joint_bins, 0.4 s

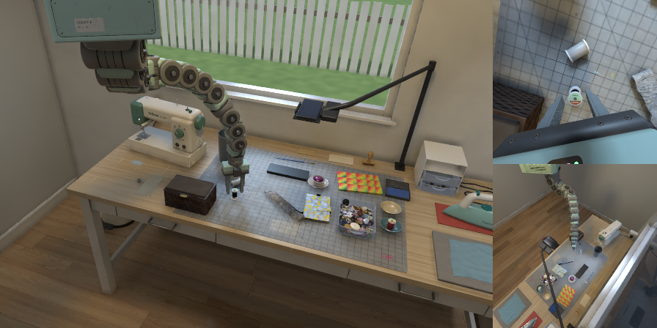R joints 16 26 27 -12 18 -12 -80, 366 -410 46, -1 0 -100, -6 -100 0, 50. Torso joints 535. Base. Camera -920 -27 1060, 79 -27 -55, -29 -96 4

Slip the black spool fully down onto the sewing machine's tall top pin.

135 123 119 132 141 127 130 117 128 128 128 128
